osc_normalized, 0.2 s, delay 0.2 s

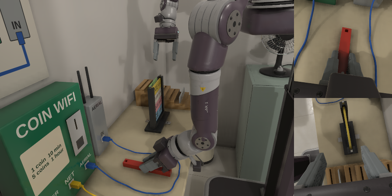R 412 57 270, 0 48 -88, 100 -1 0, 70. L 392 430 19, 77 -4 -64, -5 -100 0, 21. Camera 200 915 483, 31 -86 -41, -95 -30 -7

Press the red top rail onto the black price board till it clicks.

[0.000, 0.000, 0.000, 0.000, 0.000, 0.000, -0.49, 0.000, -0.010, 0.087, -0.001, 0.000, -0.027, 1.00]
